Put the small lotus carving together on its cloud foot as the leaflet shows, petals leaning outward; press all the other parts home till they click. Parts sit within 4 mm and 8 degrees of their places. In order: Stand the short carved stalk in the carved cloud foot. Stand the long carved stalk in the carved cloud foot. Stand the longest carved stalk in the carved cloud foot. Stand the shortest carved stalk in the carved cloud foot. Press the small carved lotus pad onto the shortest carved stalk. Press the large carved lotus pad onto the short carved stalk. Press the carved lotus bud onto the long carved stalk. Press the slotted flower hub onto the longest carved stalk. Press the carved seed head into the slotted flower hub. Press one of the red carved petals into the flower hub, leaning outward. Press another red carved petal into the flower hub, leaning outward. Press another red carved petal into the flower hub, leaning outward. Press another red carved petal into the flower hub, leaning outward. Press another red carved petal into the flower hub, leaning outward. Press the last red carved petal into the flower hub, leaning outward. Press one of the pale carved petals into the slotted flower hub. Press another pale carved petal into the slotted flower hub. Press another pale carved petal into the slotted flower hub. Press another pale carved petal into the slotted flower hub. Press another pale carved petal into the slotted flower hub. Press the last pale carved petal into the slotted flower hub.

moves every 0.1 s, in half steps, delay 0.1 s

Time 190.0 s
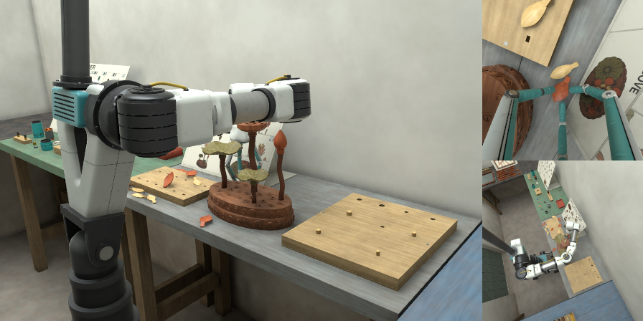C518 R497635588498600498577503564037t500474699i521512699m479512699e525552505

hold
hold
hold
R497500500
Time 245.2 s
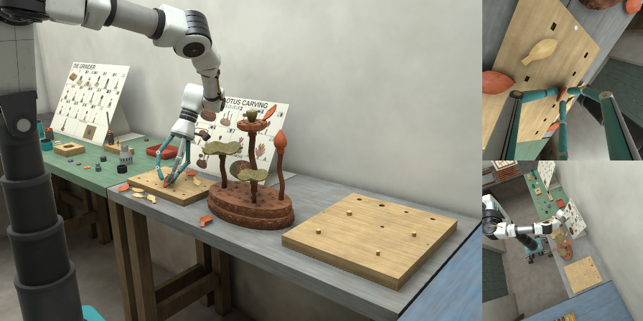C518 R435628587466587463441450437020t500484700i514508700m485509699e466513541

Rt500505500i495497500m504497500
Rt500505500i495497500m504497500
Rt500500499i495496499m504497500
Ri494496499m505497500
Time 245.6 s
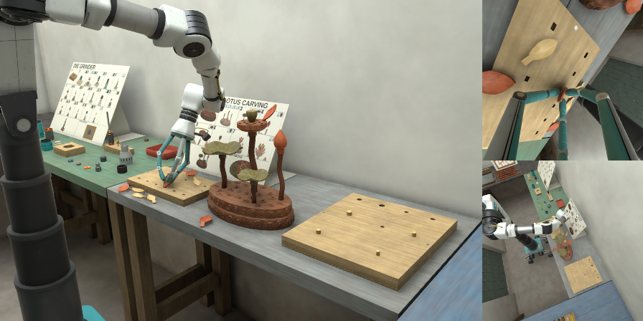C518 R435628587466587463441450437013t500487700i510507700m488507700e466513541

Rt500500499i494496499
Rt500501500i495496500m500500499
Rt500504499i496496498m504497498
Rt500509497i491493495m511493496
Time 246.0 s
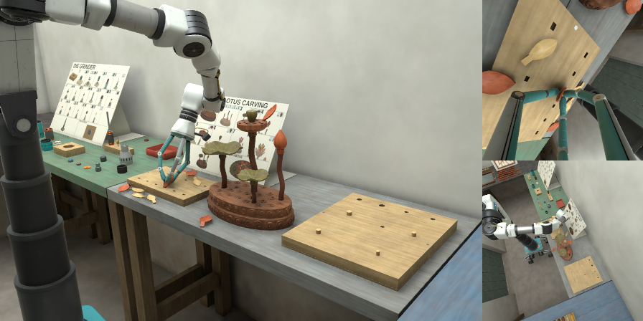C518 R435628587466586463441450437008t500484700i505505701m492505699e466513541

Rt500514495i485489491m517490493
Rt500515495i484489492m516490493
hold
hold
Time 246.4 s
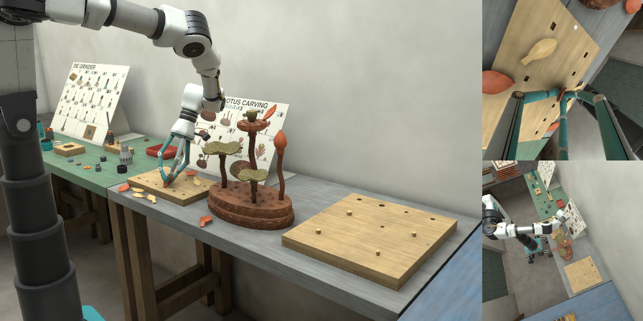C518 R435628587465586463441450437004t500486699i503505699m495504699e466513541

R500496500
R500490500
R500480500
R499470501i485488492
R499462501
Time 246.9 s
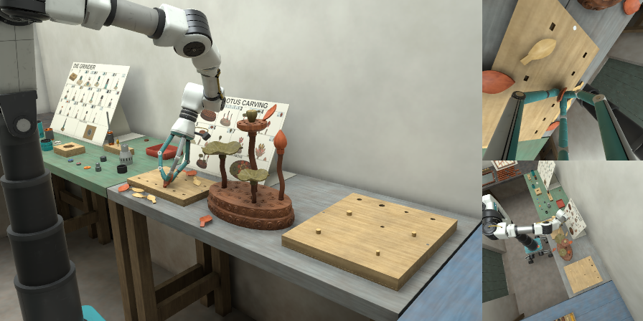C518 R435627587465586463441450437004t500487699i503505699m495505699e466512541

R499456501
R497458500
R496466498
R497478500
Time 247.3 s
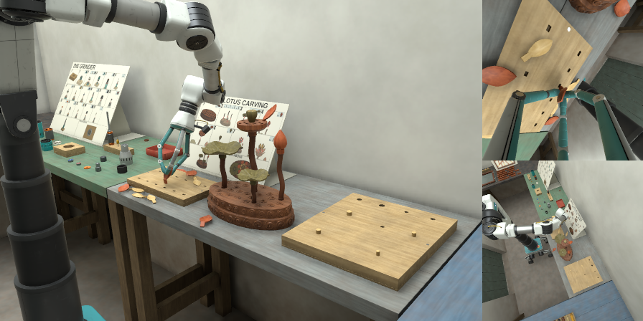C518 R436620587466587464441450437004t500487699i503504699m495504699e469507540

R497488500
hold
hold
hold
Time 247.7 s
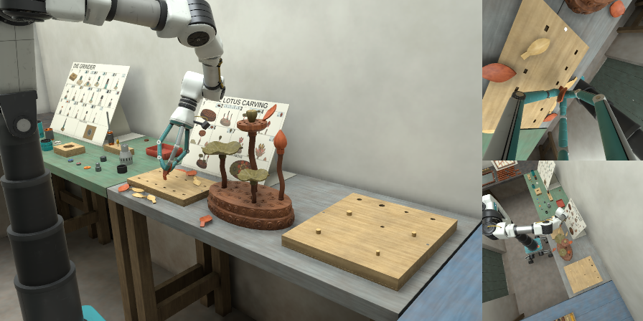C518 R436618587466587464441450437004t500487699i503504699m495504699e469506539

R501490499
R509478495500498500500
R527454488499494499500
R548434481499488499500
R568414473499484499500
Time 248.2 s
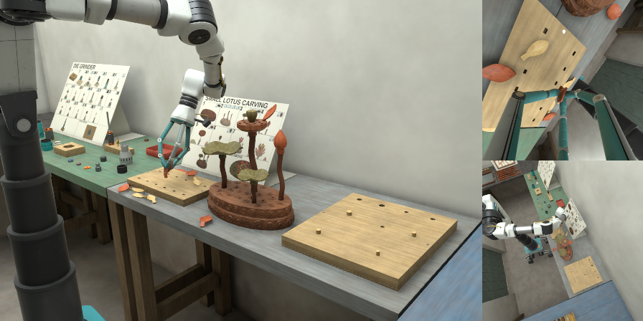C518 R437615586466587463442450436004t500487699i503504699m495504699e470504538

R584402464499480501500
R595394461499478501500
R598392459497476503500
R601392459496476501500
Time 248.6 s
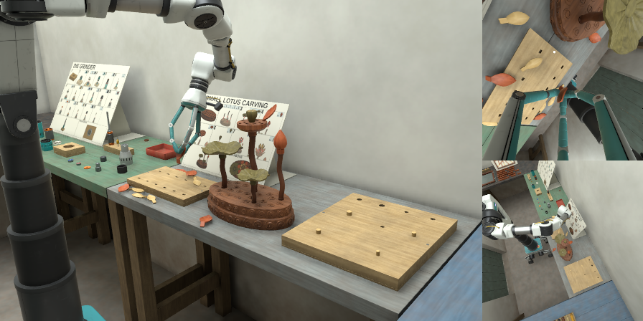C518 R453599580471586459449450430004t500487699i503504699m495504699e476491531

R601392459496476501500
R605396458496476501500
R607400456494474503500
R611406455494474503500
